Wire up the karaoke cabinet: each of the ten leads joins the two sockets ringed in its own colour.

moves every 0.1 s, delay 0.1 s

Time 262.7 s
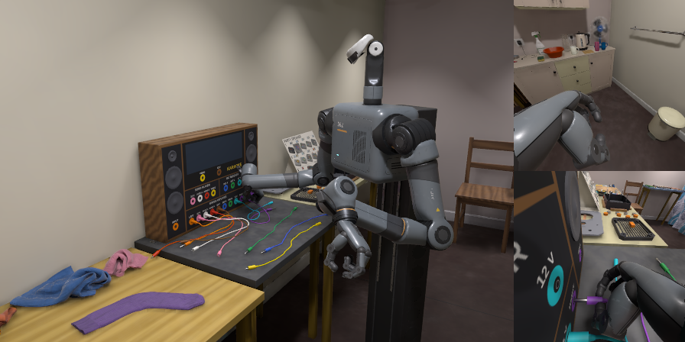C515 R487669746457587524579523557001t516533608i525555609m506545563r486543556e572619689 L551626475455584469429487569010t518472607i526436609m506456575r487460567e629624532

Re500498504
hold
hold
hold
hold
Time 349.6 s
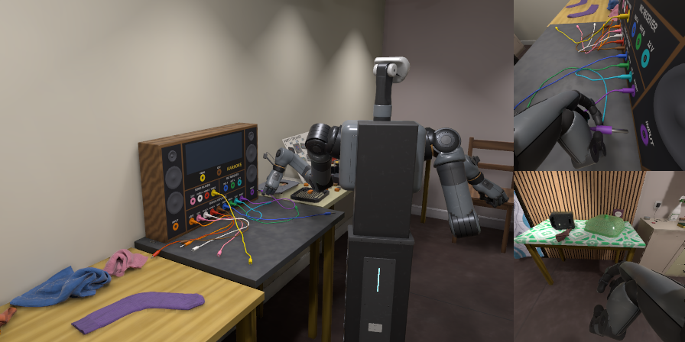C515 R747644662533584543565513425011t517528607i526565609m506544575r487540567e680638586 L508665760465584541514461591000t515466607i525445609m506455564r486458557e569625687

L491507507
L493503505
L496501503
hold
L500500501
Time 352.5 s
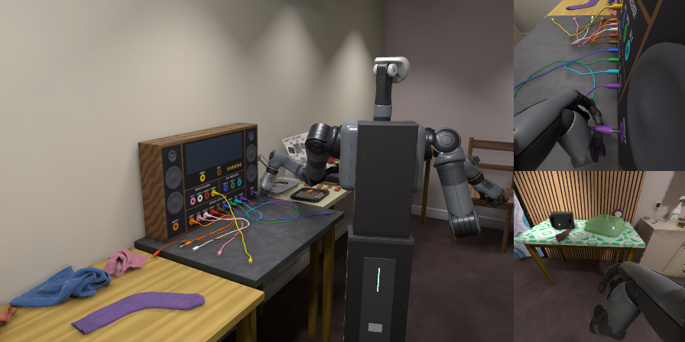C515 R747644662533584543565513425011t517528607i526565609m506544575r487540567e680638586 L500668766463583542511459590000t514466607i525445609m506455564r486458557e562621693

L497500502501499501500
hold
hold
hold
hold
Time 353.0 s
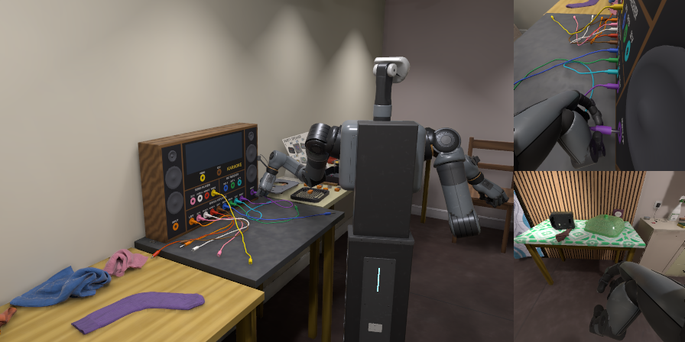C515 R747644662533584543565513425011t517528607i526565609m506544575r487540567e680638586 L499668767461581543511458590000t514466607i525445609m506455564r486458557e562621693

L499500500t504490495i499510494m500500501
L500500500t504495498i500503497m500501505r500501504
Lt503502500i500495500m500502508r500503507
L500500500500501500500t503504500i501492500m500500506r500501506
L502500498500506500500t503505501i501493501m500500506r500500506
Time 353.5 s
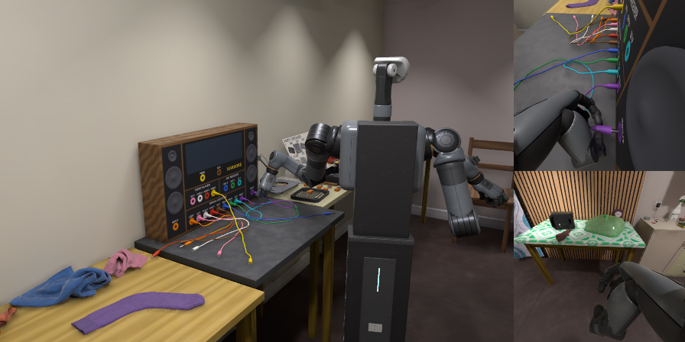C515 R747644662533584543565513425011t517528607i526565609m506544575r487540567e680638586 L499668767461581543511457590001t516467607i525442608m506457570r487460562e562621693

L505501496500510501500m500500504r500500504
L505500496500511501500t500502500i500499500m500500503
L505500496500511500500t499500500
L503499498500507500500
hold
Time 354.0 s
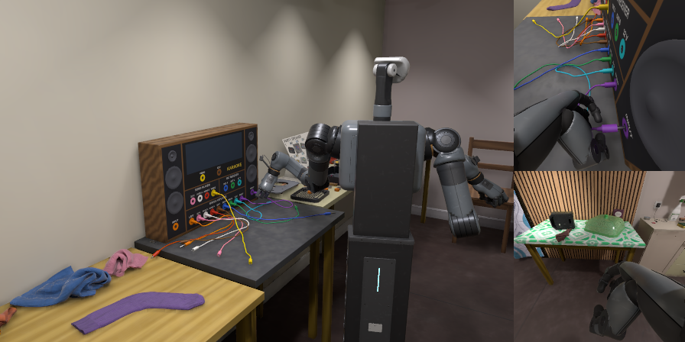C515 R747644662533584543565513425011t517528607i526565609m506544575r487540567e680638586 L501668765469581550527457586008t517471608i525437609m506456575r487460567e565626687

hold
Lt500498500i500503500
R500500499 Lt500495500i499505500
hold
Li499505500
Lt500498500i499505500
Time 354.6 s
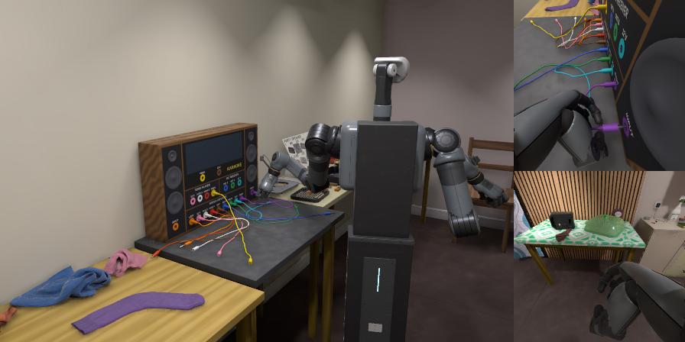C515 R747644662533584543565513425011t517528607i526565609m506544575r487540567e680638586 L502668765469581550528458586002t517467608i525441609m506456575r487460567e565626687

Lt500498500i499505500
Lt500502500i500501500
Lt501496497i500505496m500500499r500500499
R500500501 L499500500t502489494i499511493m500500497r500500497
Lt503483491i499515489
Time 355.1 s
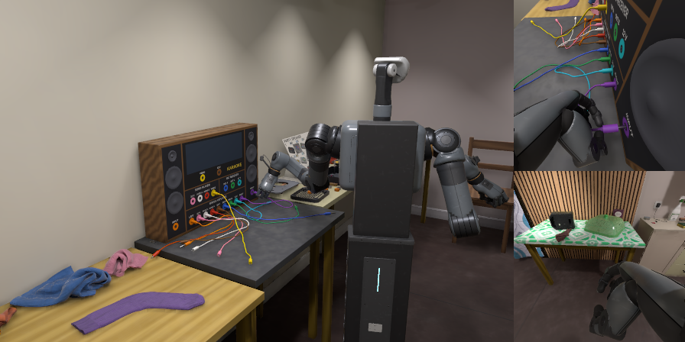C515 R747644662533584543565513425011t517528607i526565609m506544575r487540567e680638586 L502668765469581550528458586000t517466608i525445609m506456574r487460567e565626687

Li499515490m500500497r500500497
R500500499 L501499501m500500497r500500497
Li499516490m500500497r500500497
Lm500500497r500500497
R501500500 Lm500500497r500500497
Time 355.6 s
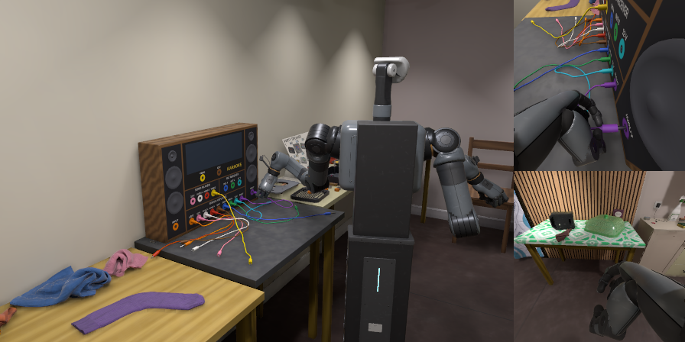C515 R747644662533584543565513425011t517528607i526565609m506544575r487540567e680638586 L501668765469581550527458586000t517463606i525445609m506456569r487460562e565626687

hold
L500500503t503485492m500500497r500499498
L499501504
L497500505
L496499505i499517488m500499498r500499499
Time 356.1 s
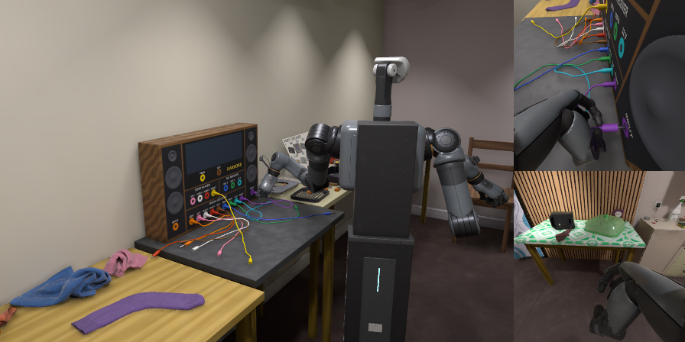C515 R747644662533584543565513425011t517528607i526565609m506544575r487540567e680638586 L501668765469581549527458587000t517461606i525445610m506456565r487459558e565626687

L495499505
L495499505
R499500502 L494499505
hold
hold
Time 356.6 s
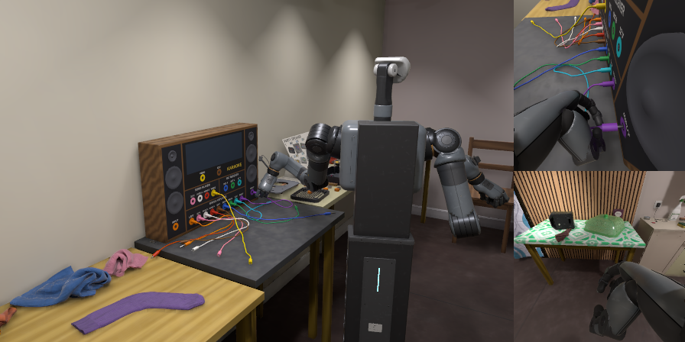C515 R748644662533584544565513425011t517528607i526565609m506544575r487540567e680638586 L500668766469581549527458587000t517461606i525445610m506455563r487458557e564625688

hold
L494498506
R499499501 L492498507
L491498508
L490498509
L489499509
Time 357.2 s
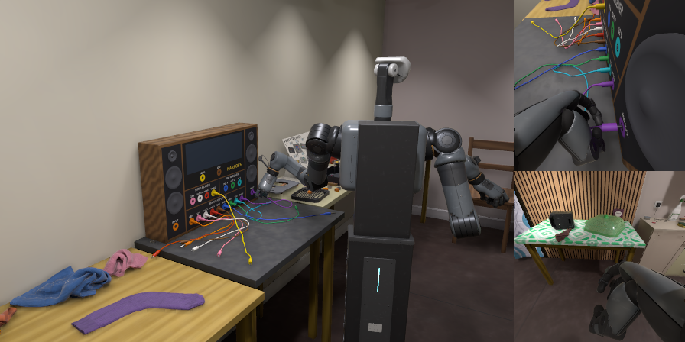C515 R748644662533584544565513425011t517528607i526565609m506544575r487540567e680638586 L500668766469582549527458587000t516461605i525445610m506455563r487458557e563625689

L492499507
L492499507
L492499507
hold
L491499508
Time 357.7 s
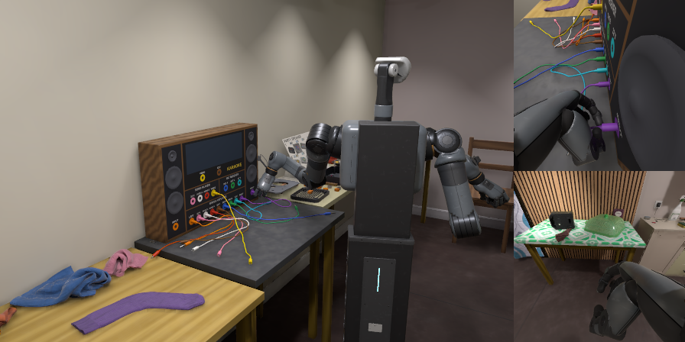C515 R748644662533584544565513425011t517528607i526565609m506544575r487540567e680638586 L498668768469582549527458587000t516461605i525444610m506455563r487458557e561623690

hold
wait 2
L496499503t503489495i499516490m500500501r500499500
L500500500t502498499i500506495m500501505r500501504
L500500499t501507501i501495498m500499507r500501505
Lt500511502i501491499m500501509r500501505
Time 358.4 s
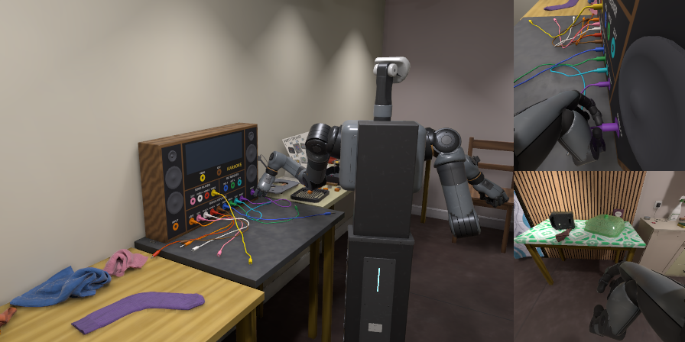C515 R747644662533584543565513425011t517528607i526565609m506544575r487540567e680638586 L498668768469581550527458586000t517461605i525445610m506455564r487458557e562624689

R500500498 L501497500t500511502i501490500m500501507r500500506
L502495500t500509502i500494501r500501505
L504492498t500503501
L505490497t500499500
R501500500 L506490496499503501500i500501500
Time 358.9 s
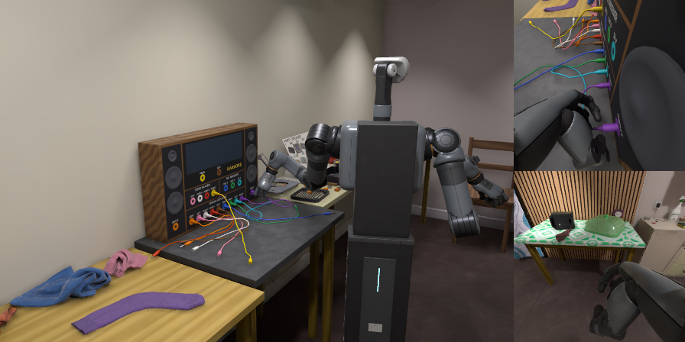C515 R747644662533584543565513425011t517528607i526565609m506544575r487540567e680638586 L499666767469581550528457586012t517474608i526435609m506457575r487460566e563624689

L506491495499506501500
L505494495498510501500
L503496496496514502500
L503497496495515503500
L503498496495516504500
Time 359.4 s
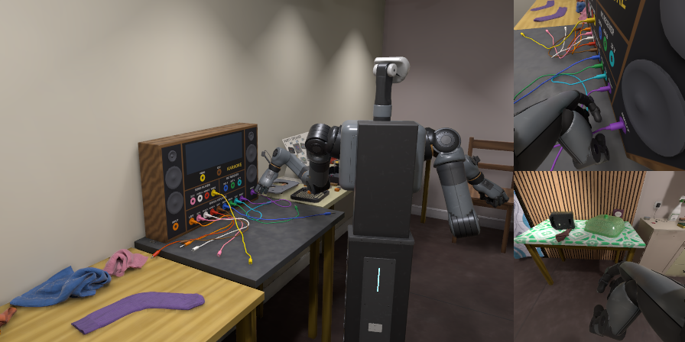C515 R747644662533584543565513425011t517528607i526565609m506544575r487540567e680638586 L502662765474582551539460583010t517472607i526436609m506457575r487460567e566628685

L503498496495516505500
R500500501 L503498496495516505500
L503498496495516506500
L503498496496516506500
L503498496496516506500e492512481
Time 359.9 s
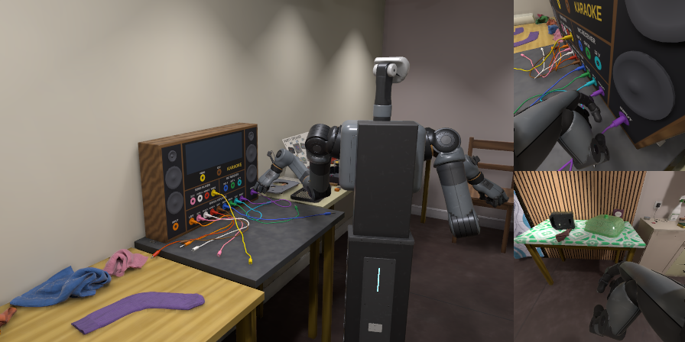C515 R747644662533584543565513425011t517528607i526565609m506544575r487540567e680638586 L504660763483585549568474568010t517472607i526436609m506457575r487460567e566633678

L503499496497517506500e485513479
L503500496498517504500e483512477
L503500496499517503500e481511478
L504501496499517502500e480509478
L503501496499517500500e479507479
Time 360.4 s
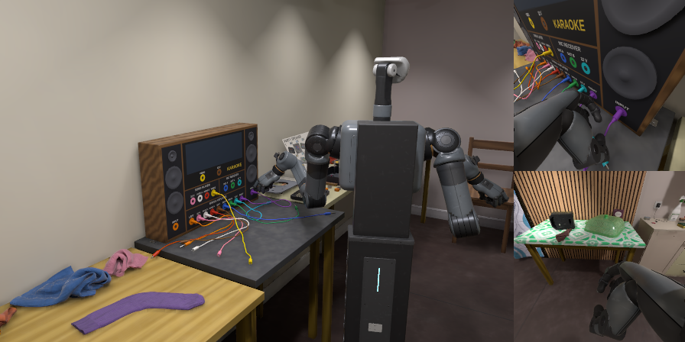C515 R747644662533584543565513425011t517528607i526565609m506544575r487540567e680638586 L506660761491587549588484544010t517472607i526436609m506457575r487460567e559639666

L503502496499517499500e477505479
L503503496499517499500e476504480
R499500499 L503503497499518498500e476502481
L502504497499518498500
L501504498499517499500
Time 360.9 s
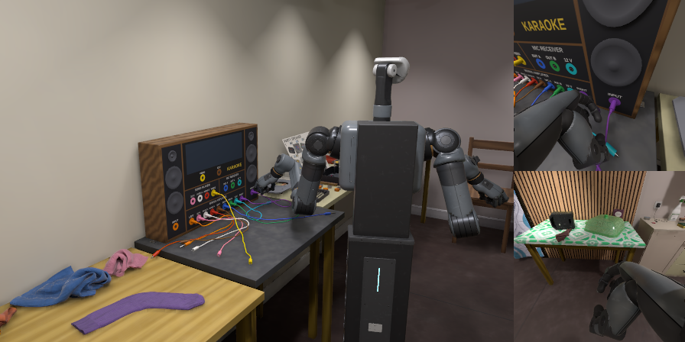C515 R747644662533584543565513425011t517528607i526565609m506544575r487540567e680638586 L509661759508588547598484513010t517472607i526436609m506457575r487460567e546642655

L501504498499517499500
L501505498499517500500
L500504498500517501500
L500505498501517502500e485498485
L500505498501517503500
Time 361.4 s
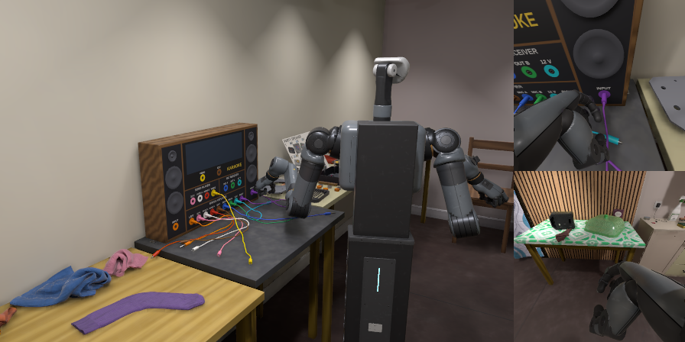C515 R747644662533584543565513425011t517528607i526565609m506544575r487540567e680638586 L510664757523588541597483480010t517472607i526436609m506457575r487460567e540642648

L500505497501515503500
L500504498501513502500
L500502499500509501500
L500501500500505501500
hold
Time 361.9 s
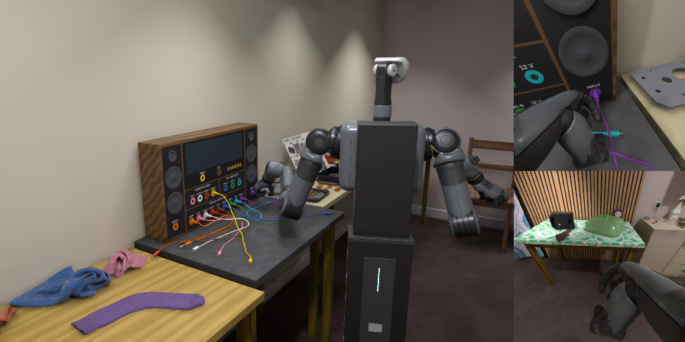C515 R747644662533584543565513425011t517528607i526565609m506544575r487540567e680638586 L510666756530589535589488456010t517472607i526436609m506457575r487460567e534640642

hold
hold
L496504501
L492509501500499500500
L493513502
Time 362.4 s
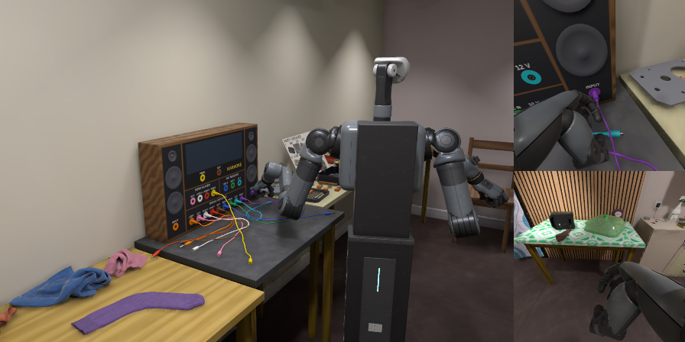C515 R747644662533584543565513425011t517528607i526565609m506544575r487540567e680638586 L509667756529589534588489454010t517472607i526436609m506457575r487460567e533640642

L495516502500498500500
L497517502
L499517503500499500500
L501515503500499500500
L505512504
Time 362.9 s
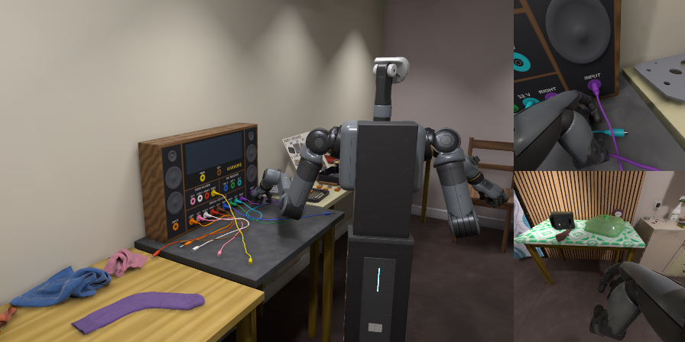C515 R747644662533584543565513425011t517528607i526565609m506544575r487540567e680638586 L507676758529589535589488456010t517472607i526436609m506457575r487460567e535641642

L509507507501499500500
L512503509
R501500500 L509503507500499500500
L504505503
L502504501
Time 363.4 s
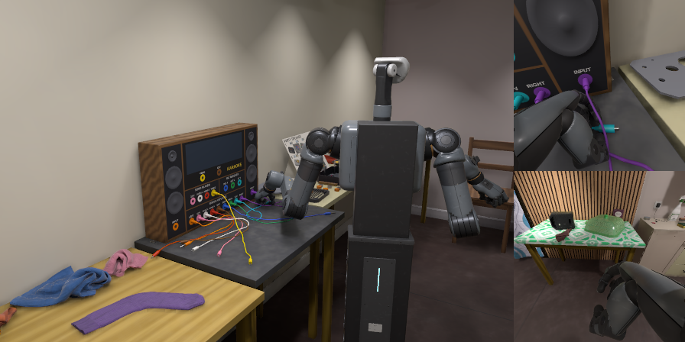C515 R747644662533584543565513425011t517528607i526565609m506544575r487540567e680638586 L511679761528589536590489458009t517472607i526436609m506457575r487460567e538641645

hold
Lt501500501i500502501
Lt500497500i499505500
hold
Lt500497500i499505500
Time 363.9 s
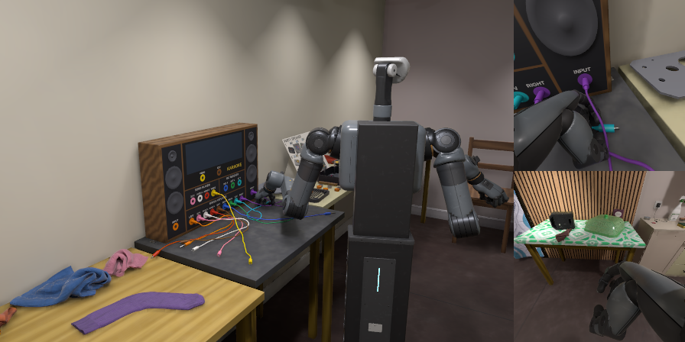C515 R747644662533584543565513425011t517528607i526565609m506544575r487540567e680638586 L511680761528589536590489458007t517470607i525437609m506457575r487460566e538641645

Li499505500
Lt500498501i499505500
Lt500502501i500501500
Lt501499500i500503499
Lt501496499i500505497m500500497r500500497
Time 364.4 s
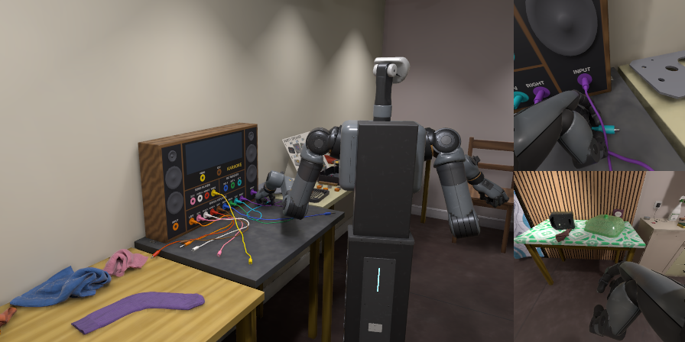C515 R747644662533584543565513425011t517528607i526565609m506544575r487540567e680638586 L511680761528589536590489458002t517468607i525443609m506457575r487460566e538641645

Lt501494498i499507496
Lm500500497r500500497
Lm500500497r500500497
L500503500m500500497r500500497
R499500501 Lm500500497r500500497
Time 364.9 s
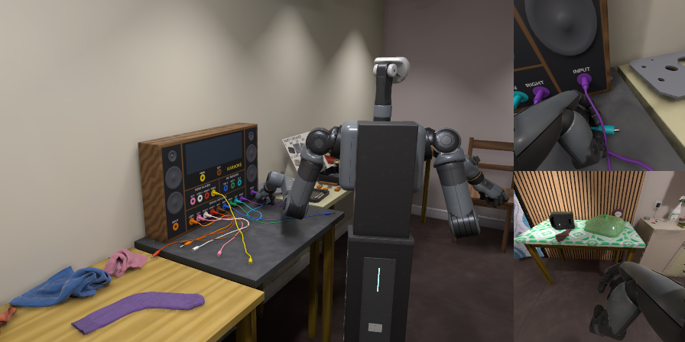C515 R747644662533584543565513425011t517528607i526565609m506544575r487540567e680638586 L511680761528589536590488458000t517467607i525445608m506456570r487460562e538641645

Lm500500497r500500497
R500500501 L499503499t501493498i499507497m500500497
L497500495t502489496i499510495m500500497r500499498
L495496490500499500500m500500497r500499498
L493492487500494499500t502488495i499510494m500499498e499501490
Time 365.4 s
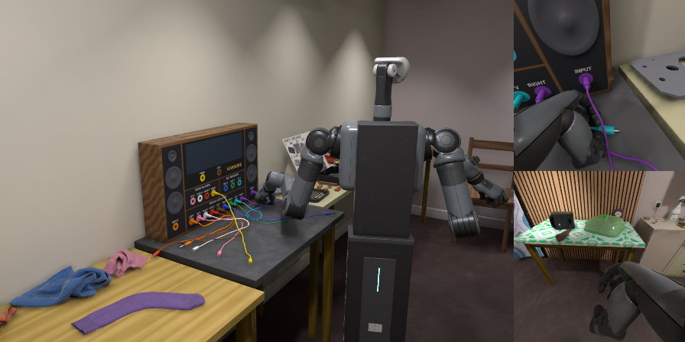C515 R747644662533584543565513425011t517528607i526565609m506544575r487540567e680638586 L511680761528589536590488458000t516467607i525445608m506456566r487459559e538641645

L492488485500489499500t502492497i499508496r500499498
L494486486500486499500t502495499i499505498m500499499
L496486488500483498500i500506497r500499499
L498485489501482498500t503493497i499507496e506501500
L498485490501482498500t503491496i499509495e499499500
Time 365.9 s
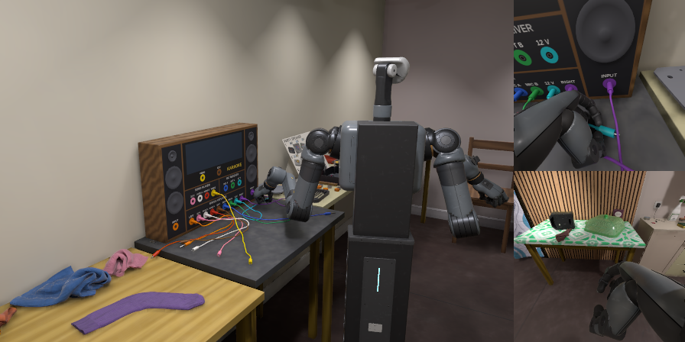C515 R747644662533584543565513425011t517528607i526565609m506544575r487540567e680638586 L507673753522588541597486478000t515467607i525446609m506455563r486458556e541643641

L498484491500482498500t503492497i500507496e501500503
L499484492500483498500t503491496i499508495e501500506
L501484491501483498500t503490496i499509495e499500505
L502484491501482498500t503491496e503500506
L502484490501482498500t503492497i500507496e508501509
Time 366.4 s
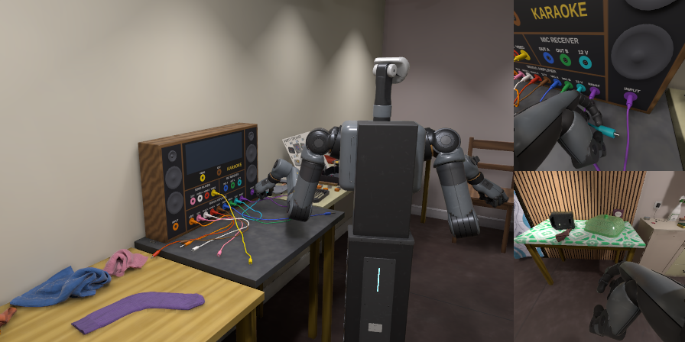C515 R747644662533584543565513425011t517528607i526565609m506544575r487540567e680638586 L506664748508587549597482515000t515466607i525446609m506455563r486457556e541643642

L502485490501483498500t503491497i499509495e505500509
L502485490501483498500t503492497i499508496e500499508
L502485490501482499500t503491496i499509495e502499510
L503485489501482499500t503490496i499510494
L503485490501483499500t503488495i499511493
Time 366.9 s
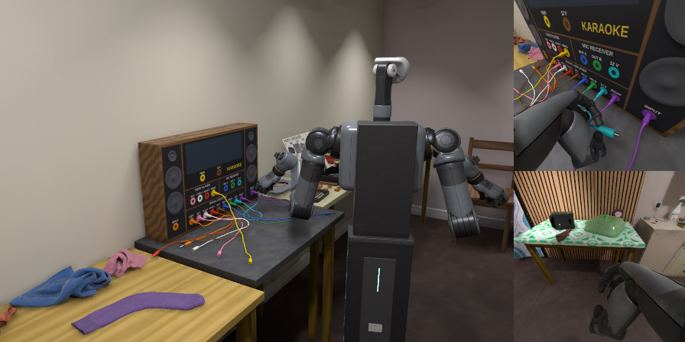C515 R747644662533584543565513425011t517528607i526565609m506544575r487540567e680638586 L507656743495585552587479544000t515466608i525446610m506455563r486457556e544643647

L502486489501482499500t503492497i499508496
L502486489502482499500t503491496i499509495
L501485489502482499500t503492497i499508495
L498486490502483499500t503493497i499507496e516498516
L492488493502482499500e524497519
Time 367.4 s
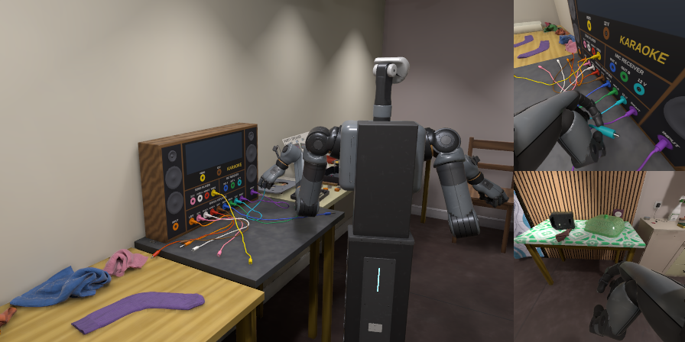C515 R747644662533584543565513425011t517528607i526565609m506544575r487540567e680638586 L507646736477584550565475572000t515466608i525446610m506455563r486457556e550643653

L488492495501482500500e525494522
L486498499501482500500e516493522
L484503504502482500500t503492497i499508495e508492522
L483505506502482500500t503493497i499507496e507491523
L484507507502483500500
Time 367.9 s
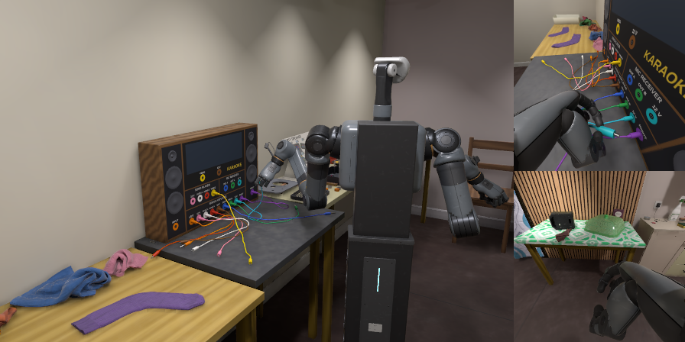C515 R747644662533584543565513425011t517528607i526565609m506544575r487540567e680638586 L500645735462582542537472589000t515466608i525446610m506455563r486457556e560639665

L485508508502482501500
L484507508502482501500e500488523
L483506508502485500500e503486524
L484506509502488500500e503486522
L485505508501493501500e501488517
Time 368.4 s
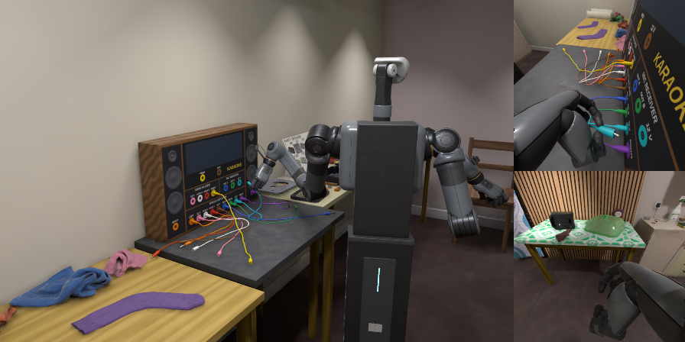C515 R747644662533584543565513425011t517528607i526565609m506544575r487540567e680638586 L490649739450581531507469595000t515466608i525446610m506455563r486457556e561633678

L488504507t503492497
R500500499 L492502505t503493497
R500500500 L494500503
hold
R500500500
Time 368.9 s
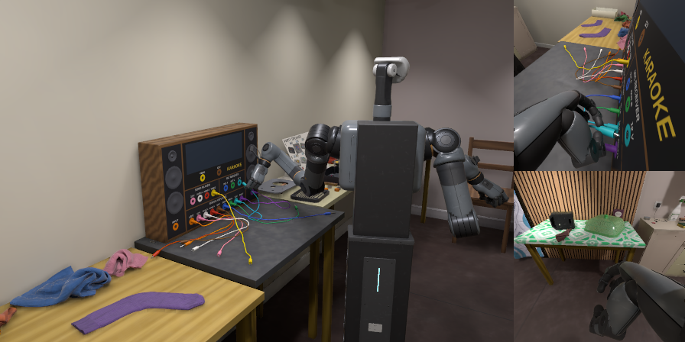C515 R747644662533584543565513425011t517528607i526565609m506544575r487540567e680638586 L485650742448580529504468595000t515466608i525446610m506455563r486457556e559629684

L500500500
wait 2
L499501501502496500500
L498502502503491500500
L498503502503490500500
L498503502503492500500
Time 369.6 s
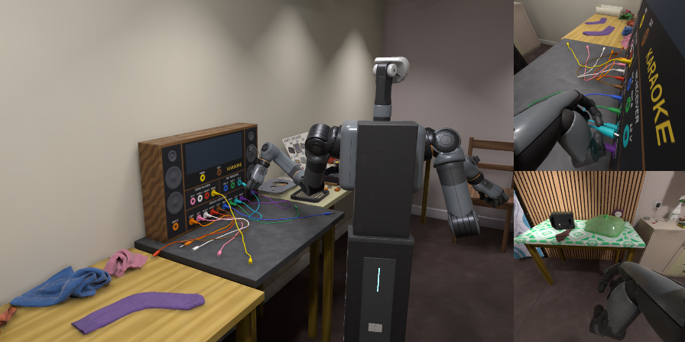C515 R747644662533584543565513425011t517528607i526565609m506544575r487540567e680638586 L485651742447580528500467594000t515466608i525446610m506455563r486457556e559628685

L498502501502495500500
L499500500501497500500e503496505
hold
L501500500
hold
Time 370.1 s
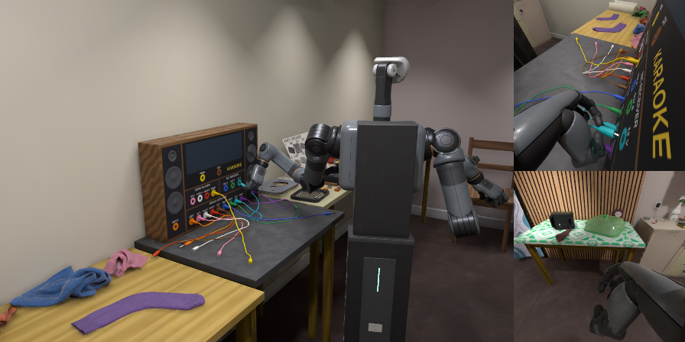C515 R747644662533584543565513425011t517528607i526565609m506544575r487540567e680638586 L484652742443579525489463592000t515466608i525446610m506455563r486457556e560626688

hold
L499500501
hold
L498500502
L497500502
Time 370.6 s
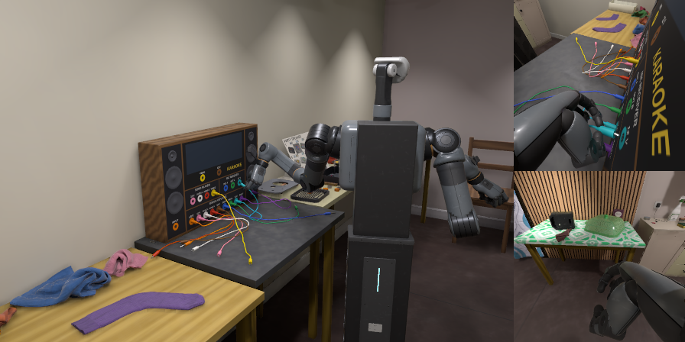C515 R747644662533584543565513425011t517528607i526565609m506544575r487540567e680638586 L484652743443579525489463592000t515466608i525446610m506455563r486457556e559626688

L496500502
L497499502
L498495501500500501500
L499493501501500502500
L500491502t503492497
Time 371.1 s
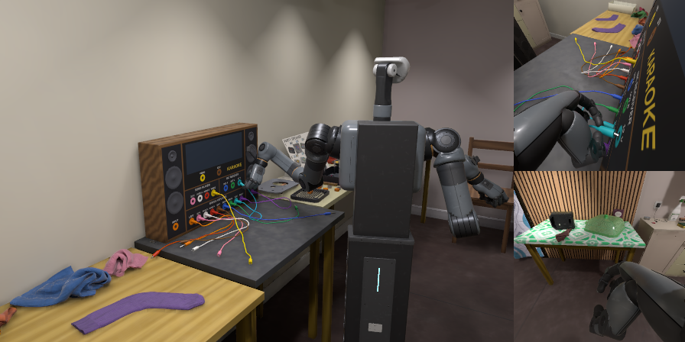C515 R747644662533584543565513425011t517528607i526565609m506544575r487540567e680638586 L482651744443578525490463592000t515466608i525446610m506455563r486457556e558625689

L499490502501500502500t503491496i499509494
L498492502501500502500t504490496i499510494
Lt504489495i499512493
Lt505488494
Li499513492
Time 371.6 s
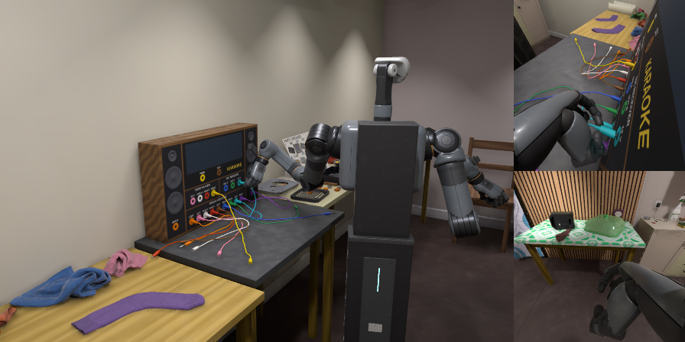C515 R747644662533584543565513425011t517528607i526565609m506544575r487540567e680638586 L483648744441577526490462592000t514465608i525446610m506455563r486457556e559625689

hold
hold
L496499503t506482490i499518488m500500501r500500501
L495498504t507478487i499521484
L494498505
L493498507t506485491i499521484
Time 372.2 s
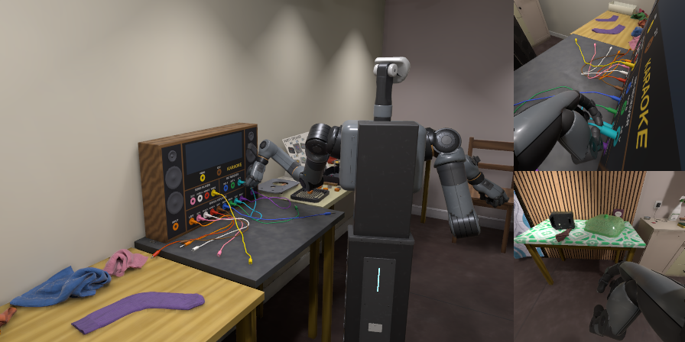C515 R747644662533584544565513425011t517528607i526565609m506544575r487540567e680638586 L483648744441577525490462592000t515457604i524448609m506455564r486457557e558624689

L494498509m500500499r500500499
R499500501 L493498510
L492499511t506486491
R498499502 L491498512
hold
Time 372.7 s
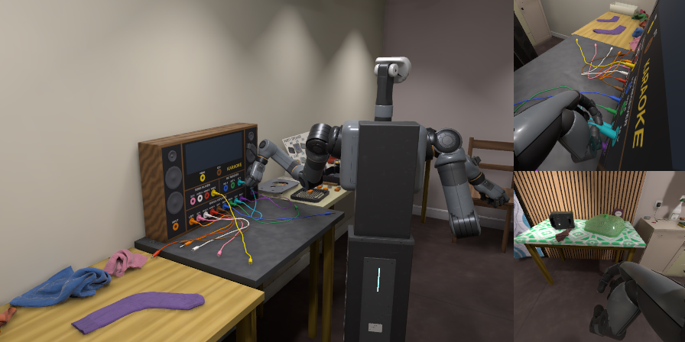C515 R748644661533584544565513426011t517528607i526565609m506544575r487540567e680638586 L482648744441577524489462592000t514455604i525447609m506455563r486457556e557623690

L490499512i498523484
hold
hold
hold
L493499509
L495499506
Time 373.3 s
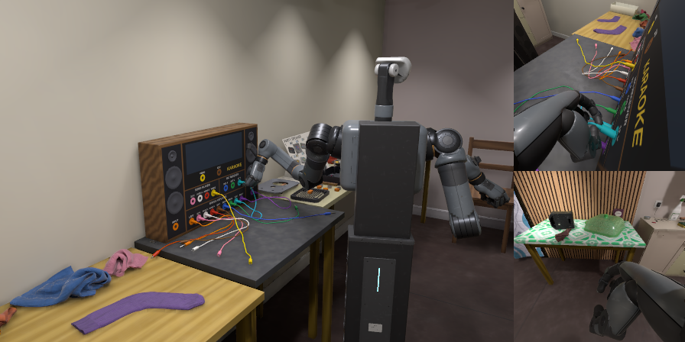C515 R748644661533584544565514425011t517528607i526565609m506544575r487540567e680638586 L482647744441577524488462592000t513454604i525446609m506455563r486457556e557623691

L498500503
L500500501
L502499499t507486491i498523482
L504498499
Lt508486492
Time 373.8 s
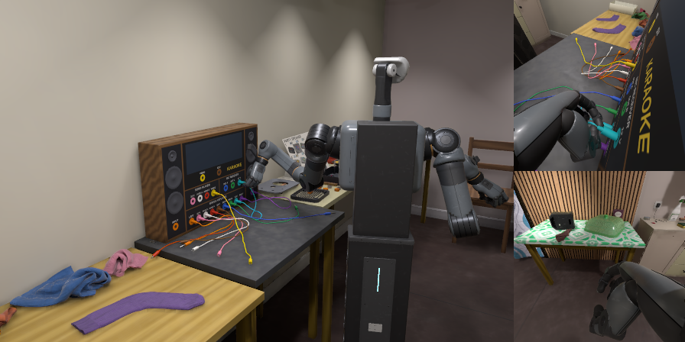C515 R747644662533584543565513425011t517528607i526565609m506544575r487540567e680638586 L483648743441577525489462592000t513453603i524451609m506455563r486457556e559625689

L505497501t508485492i499520483
hold
Li499520482
L504496501t507487492
Lt506488492
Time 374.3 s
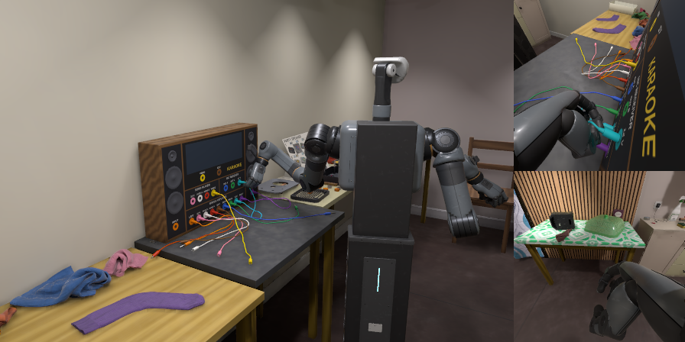C515 R747644662533584543565513425011t517528607i526565609m506544575r487540567e680638586 L483649743441577525490462592000t515449603i524455608m506455563r486457556e559625688

L504494502i499517484
Li499516484
L502497501t505497497i500509490m500501503r500501502
L501500500t501512504i501493499m500502507r500501505
L501500499t501522506i502482502m500500508r500504507
L501499499500501500500t501525506i502481502m500499508r500502507
R500500501 L498499500499506500500t501526506m500499508r500500506
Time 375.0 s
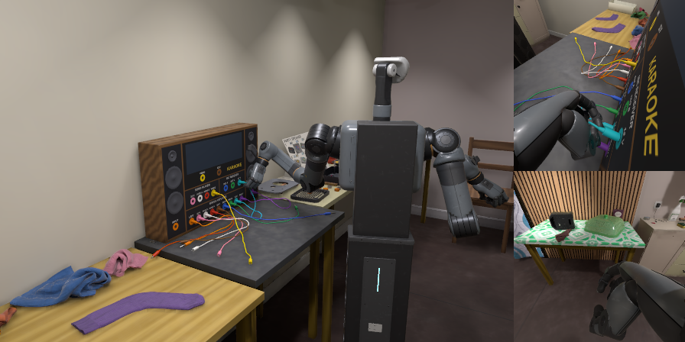C515 R747644662533584543565513425011t517528607i526565609m506544575r487540567e680638586 L483649743441577526490462592000t514453603i524450607m506457569r487459561e560626688

L497499501497512500500t503512501m500500505
L497499501497514500500t502501499i500499500m500500502
L497498501497514500500t502496499
L497498502497515500500m500500499
L497498503497515500500m500501499
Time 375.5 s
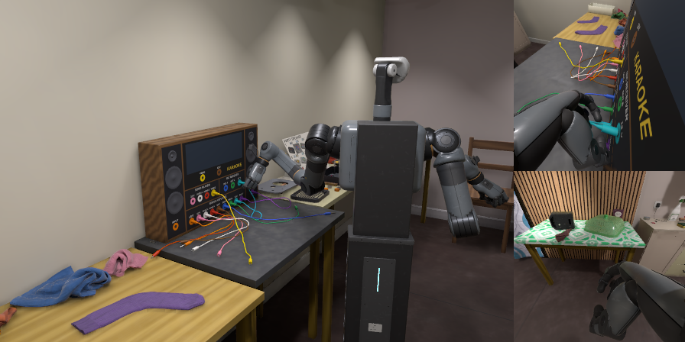C515 R747644662533584543565513425011t517528607i526565609m506544575r487540567e680638586 L482649744447578534509466593012t517474608i526435609m506456576r487459567e559629684

L496499503497513500500
L496499503497512500500m500501499
L497499503498508500500m500501498
L498498503499504500500
R500500500 L499498503500502500500
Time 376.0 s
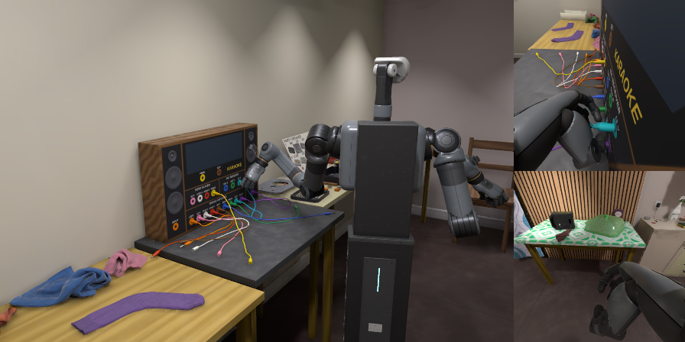C515 R747644662533584543565513425011t517528607i526565609m506544575r487540567e680638587 L481648744456580540529470591010t517472608i526435609m506456576r487459567e558631681

L499499503
Lm500502498
hold
Lt500499500i500502500m500501499
L498497503t500497499i500503499r500500499
L497496503t500498500i500502500r500501500
